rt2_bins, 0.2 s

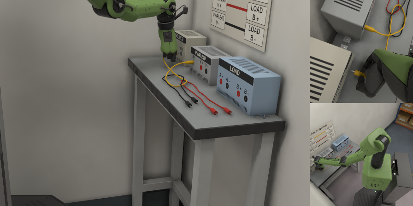R 680 -161 36, 56 42 -72, -45 -57 -69, 1, tips 17 34 106, 18 56 109, 7 45 63, -10 43 55. Base. Camera -629 -1200 460, 71 61 -36, 66 -75 4

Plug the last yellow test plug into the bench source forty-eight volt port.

0 133 125 128 128 128 128 254 128 128 128 128 128 128 128 128 128 128 128 128 128 128 128
